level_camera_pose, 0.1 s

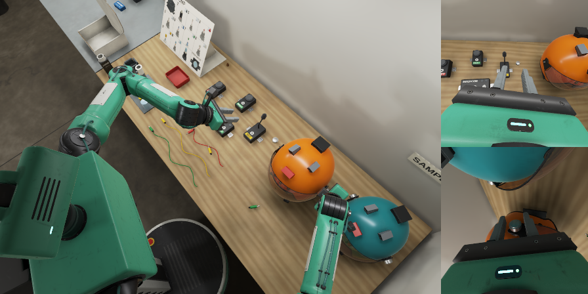R 277 1048 314, 22 86 47, -68 48 -55, 39. L -62 904 591, 68 65 34, 45 0 -90, 33. Base. Camera 1205, -11 89 45, 99 12 0
R569762329522586547432548445039 L485726398568565534545500410033 B500500500

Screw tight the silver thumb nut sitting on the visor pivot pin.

R569762329542563565450576459039
